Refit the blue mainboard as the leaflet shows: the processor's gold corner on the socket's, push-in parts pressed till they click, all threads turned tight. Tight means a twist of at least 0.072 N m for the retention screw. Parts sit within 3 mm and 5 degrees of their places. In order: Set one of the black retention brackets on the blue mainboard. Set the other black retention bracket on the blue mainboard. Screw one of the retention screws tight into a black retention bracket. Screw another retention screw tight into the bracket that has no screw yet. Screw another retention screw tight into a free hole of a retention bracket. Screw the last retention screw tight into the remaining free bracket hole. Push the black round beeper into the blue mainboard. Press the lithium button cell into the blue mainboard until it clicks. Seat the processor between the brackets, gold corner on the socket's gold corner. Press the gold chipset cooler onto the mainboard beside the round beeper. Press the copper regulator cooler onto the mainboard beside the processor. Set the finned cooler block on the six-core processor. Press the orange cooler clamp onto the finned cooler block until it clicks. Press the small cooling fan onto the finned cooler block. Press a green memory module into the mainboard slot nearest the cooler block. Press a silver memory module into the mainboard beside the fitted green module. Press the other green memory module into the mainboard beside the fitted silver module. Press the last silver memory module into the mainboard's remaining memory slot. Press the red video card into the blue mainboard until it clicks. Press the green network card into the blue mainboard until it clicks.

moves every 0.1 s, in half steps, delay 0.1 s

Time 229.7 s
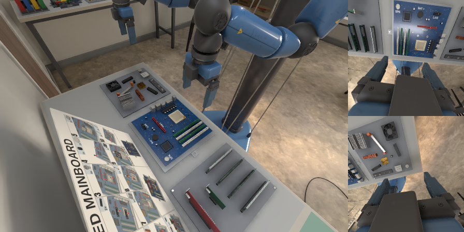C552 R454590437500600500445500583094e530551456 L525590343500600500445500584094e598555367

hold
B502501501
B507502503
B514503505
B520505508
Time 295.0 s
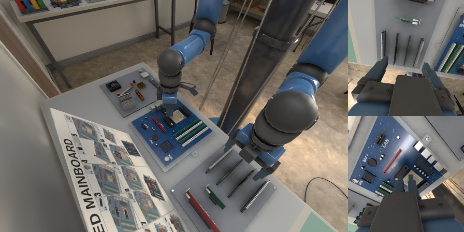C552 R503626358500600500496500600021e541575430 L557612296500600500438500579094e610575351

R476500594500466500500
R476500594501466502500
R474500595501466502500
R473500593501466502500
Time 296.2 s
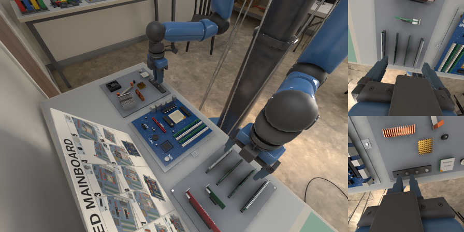C552 R489629408500600500438500578021e559574446 L557611296500600500438500579094e610575351

R500510500
hold
hold
hold
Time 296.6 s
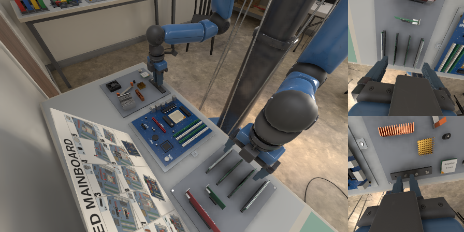C552 R489632408500600500438500578021e560574446 L557611296500600500438500579094e610575351

hold
R499514498
R499526498
R500526500
R500518500
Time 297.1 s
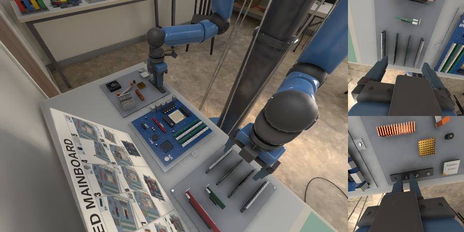C552 R489636408500600500438500578021e559574446 L557612296500600500438500579094e610575351

R500508500
R500502500
hold
R500500500500500500479
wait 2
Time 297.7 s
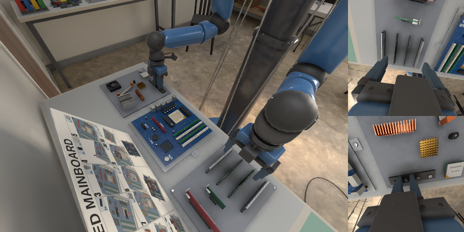C552 R489637408500600500438500578021e559574446 L557612296500600500438500579094e610575351

hold
hold
hold
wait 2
R500484500
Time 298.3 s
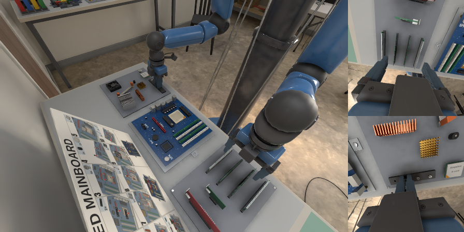C552 R489637408500600500438500578007e559574446 L557612296500600500438500579094e610575351

R502466499
R508448492
R512440484500498500500
R513456481500490500500
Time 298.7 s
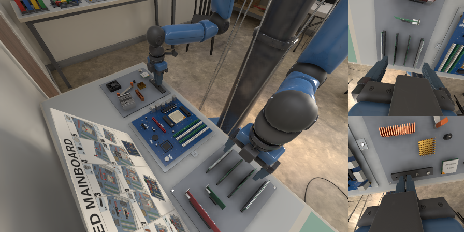C552 R489631407500600500438500578007e559574446 L557612296500600500438500579094e610575351

R512476484500482500500
R512488484500472500500
R512494484500466500500
R513498481500464500500
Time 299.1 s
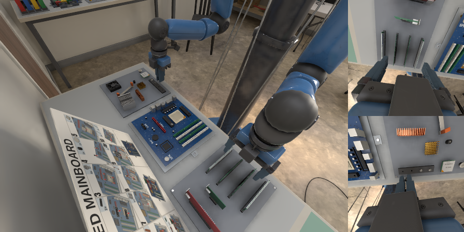C552 R493624403499600500426499567007e559574448 L557612296500600500438500579094e610575351

R516498478499464498500
R519498474499462498500
R521500473500462500500
R523500472500464500500
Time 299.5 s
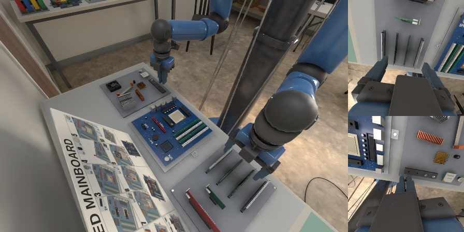C552 R497623398500600500410500543007e557574449 L557611296500600500438500579094e610575351

R523500472500464500500
R522500471500464500500
R520500471499464498500
R520500471499464498500
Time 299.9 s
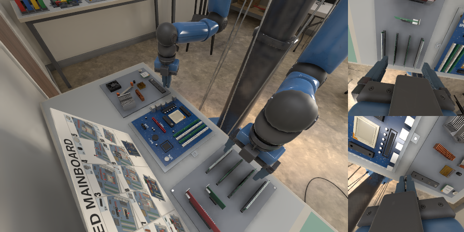C552 R501623391500600500401500517007e555574449 L557611296500600500438500579094e610575351

R522500471500464500500
R522498471500462500500
R522498471498462501500
R523500472497464499500
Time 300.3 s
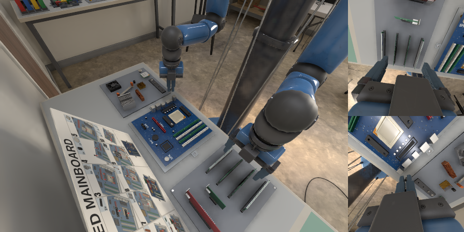C552 R506623385500600500401500488007e553574448 L557612296500600500438500579094e610575351

R523500472499464498500
R522500471500464500500
R522500471500464500500
R520498471500464500500
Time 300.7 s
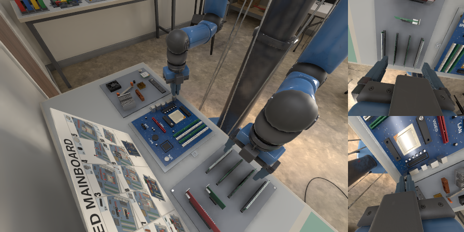C552 R511623379500600500408500461007e551575447 L557611296500600500438500579094e610575351

R520498471500464500500
R521500473500464500500
R520502476499464498500
R517504479499472498500
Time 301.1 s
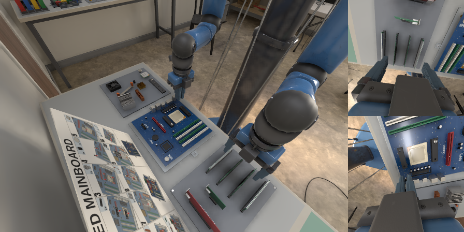C552 R515623372500600500422500437007e549575444 L557612296500600500438500579094e610575351

R512510484500480500500
R507518490
R503522497500496500500
R502520499
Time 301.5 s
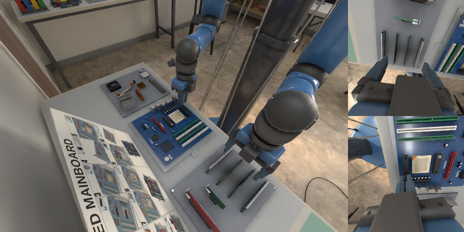C552 R518626369500600500431500428007e548575443 L557612296500600500438500579094e610575351

R500516500
hold
R500502500
hold
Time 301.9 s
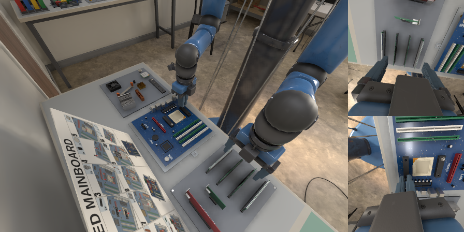C552 R518629369500600500431500427007e548575443 L557612296500600500438500579094e610575351

hold
hold
R500508500
R500516500500502500500
R500518500
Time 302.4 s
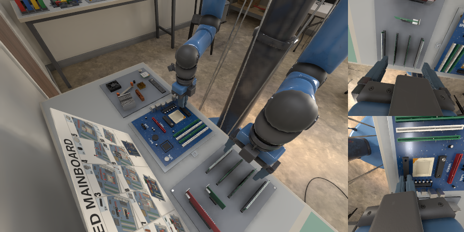C552 R518631369500600500431500428007e548575443 L557612296500600500438500579094e610575351

R500514500
R500508500
hold
hold
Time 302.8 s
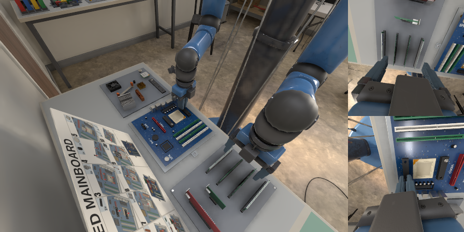C552 R518633369500600500431500428007e548575443 L557611296500600500438500579094e610575351

R500502500500546500500
R500502500500590500500
R500502500500606500500
R500502500500610500500
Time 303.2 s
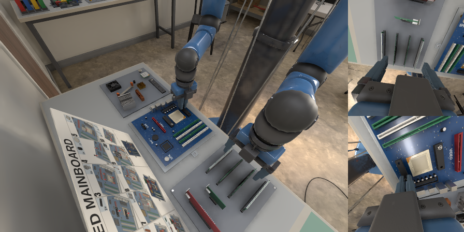C552 R518633369500600500404500473007e548575443 L557612296500600500438500579094e610575351

R501502502500610500500
R501502502500610500500
R503502501500610500500
R503502501500608500500
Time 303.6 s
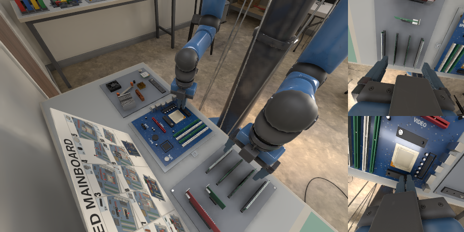C552 R517633369500600500415500553007e548575443 L557612296500600500438500579094e610575351

R503502501499610498500
R503502501499610498500
R504502500500610500500
R504502498500610500500
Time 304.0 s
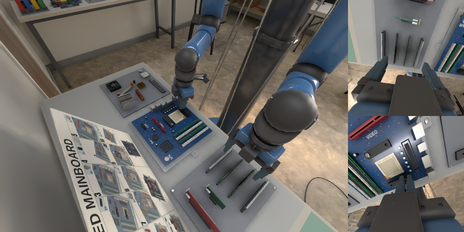C552 R517633369499600500481500598007e548575443 L557611296500600500438500579094e610575351

R504502498499608498500
R504502498499608498500
R504502498499610498500
R504502498497610499500
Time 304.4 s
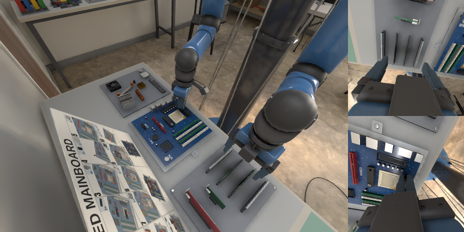C552 R517633369500600500559500581007e548575443 L557611296500600500438500579094e610575351

R503502497497610499500
R503502497499610498500
R503502497500610500500
R503502497500602500510
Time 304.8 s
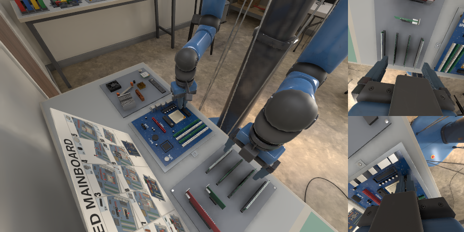C552 R518633370500600500599500511007e548575443 L557611296500600500438500579094e610575351

R503502497498564501508
hold
R501502497
R500500500499498498500
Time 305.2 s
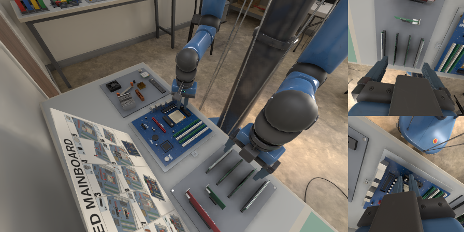C552 R518633369499600500599501483017e548575443 L557612296500600500438500579094e610575351

R498500501499484498500
R499502503500464500500
R501502502500434500500
R500500500500408500500
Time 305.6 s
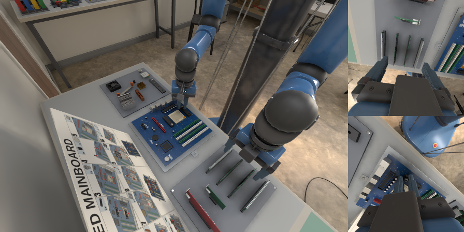C552 R518634369500600500599500512015e548575443 L557611296500600500438500579094e610575351

R500498500500396500500
R500500500501394502500
R500500500500394500500
R500500500500392500500
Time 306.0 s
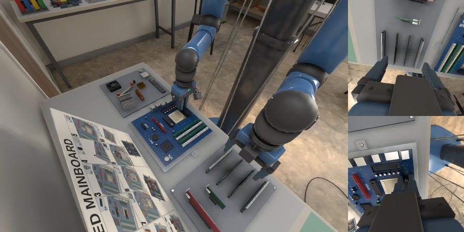C552 R518634369500600500561500579015e548575443 L557612296500600500438500579094e610575351

R500500500500392500500
R500500500500392500500
R500498500500394500500
R500498500500394500500
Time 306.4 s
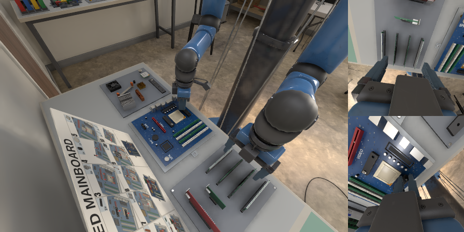C552 R518634369500600500484500599015e548575443 L557611296500600500438500579094e610575351

R501500502500394500500
R500500500500392500500
R500500500500392500500
R500500500500394500500
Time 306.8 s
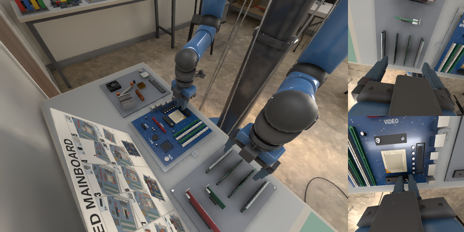C552 R518634369500600500417500556015e548575443 L557611296500600500438500579094e610575351

R500500500501394502500
R500500500501392502500
R500500500500392500500
R500500500500394500500
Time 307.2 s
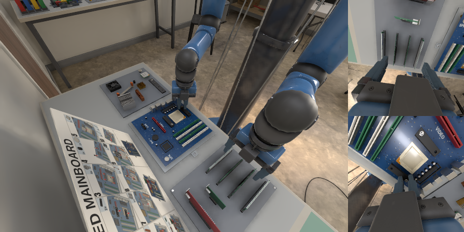C552 R518634369500600500402500478015e548575443 L557612296500600500438500579094e610575351

R500498500500394500500
R501498502500392500500
R500500500500392500500
R500500500500394500500
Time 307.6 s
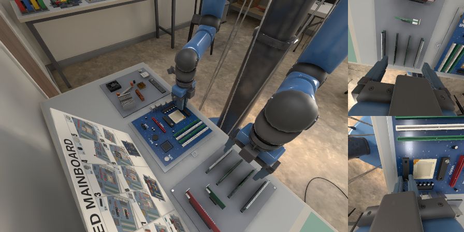C552 R518634369500600500449500414015e548575443 L557612296500600500438500579094e610575351

R500500500500394500500
R500500500500394500500
R500500500500392500500
R500498500500392500500
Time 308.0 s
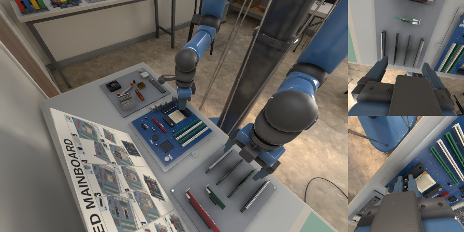C552 R518634369500600500527500404015e548575443 L557612296500600500438500579094e610575351

R500500500500394500500
R500500500498402501500
R500500500498438501500
R501498502500478500500
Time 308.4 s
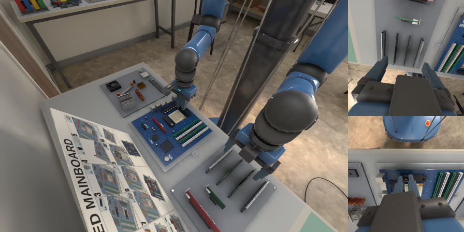C552 R518634369500600499581500441015e548575443 L557612296500600500438500579094e610575351

hold
R500500500
R500500500500500500485
hold
R500500500
hold
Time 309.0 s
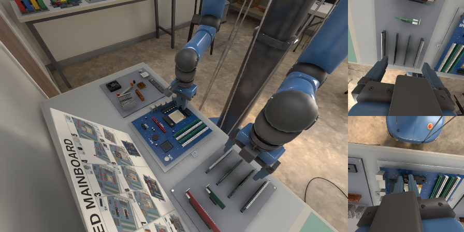C552 R518633369500600500582500443015e548575443 L557612296500600500438500579094e610575351

hold
hold
R500500500500508500500
R500500500500546500500
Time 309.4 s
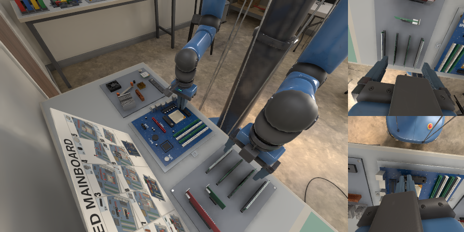C552 R518634369500600500582500443008e548575443 L557612296500600500438500579094e610575351

R500500500500588500500
R500500500500606500500
R500500500500608500500
R500500500500610500500
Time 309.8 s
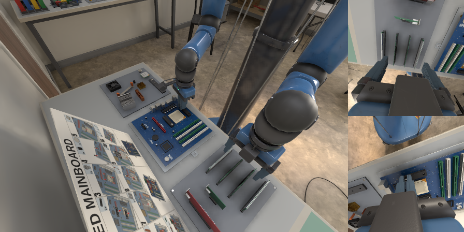C552 R518634369500600500530500405008e548575443 L557611296500600500438500579094e610575351

R500500500500610500500
R500500500500610500500
R500500500500610500500
R500500500500610500500
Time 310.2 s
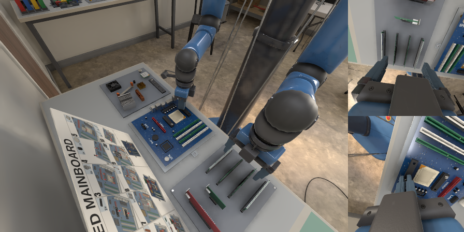C552 R518634369500600500449500414008e548575443 L557612296500600500438500579094e610575351

R500500500500610500500
R500498500500610500500
R500498500500608500500
R500498500500610500500
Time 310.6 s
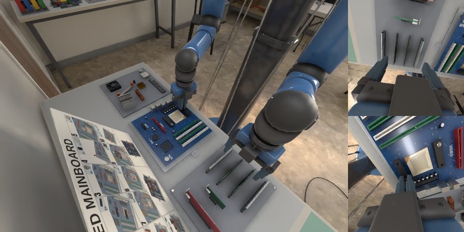C552 R518634369500600500405500470008e548575443 L557612296500600500438500579094e610575351

R500498500500610500500
R500498500500610500500
R500498500498610501500
R500498500498610501500
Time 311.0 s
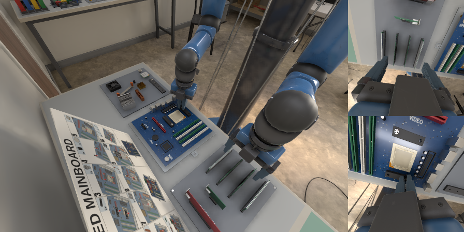C552 R518634369500600500419500559008e548575443 L557611296500600500438500579094e610575351

R500498500500610500500
R500498500500608500500
R500498500500610500500
R500498500500610500500
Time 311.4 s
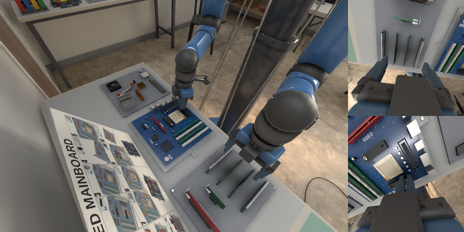C552 R518634369500600500489500599008e548575443 L557611296500600500438500579094e610575351

R500498500500610500500
R500498500500610500500
R500498500500610500500
R500498500500610500500
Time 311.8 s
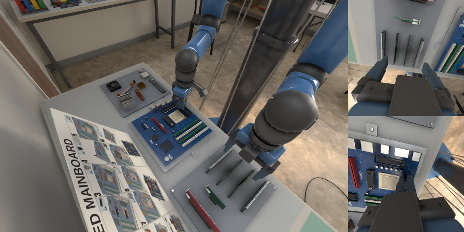C552 R518634369500600500566500575008e548575443 L557612296500600500438500579094e610575351

R500498500500610500500
R500498500498608501500
R500498500498602501510
R500498500500564500507
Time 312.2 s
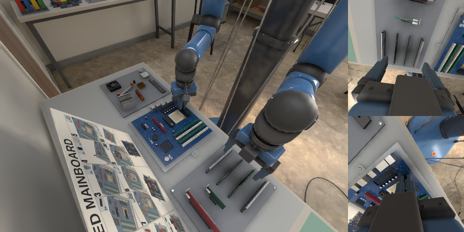C552 R518634369500600500599500512008e548575443 L557612296500600500438500579094e610575351

R500498500500522500500
hold
hold
hold
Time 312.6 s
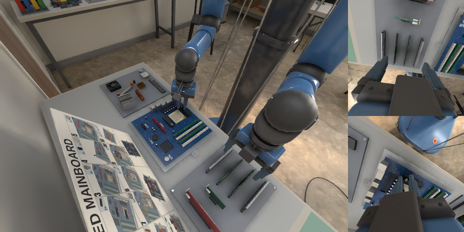C552 R518633369500600500599500483015e548575443 L557611296500600500438500579094e610575351

R501500502500492500500
R500500500500454500500
R500500500500412500500
R500500500500394500500
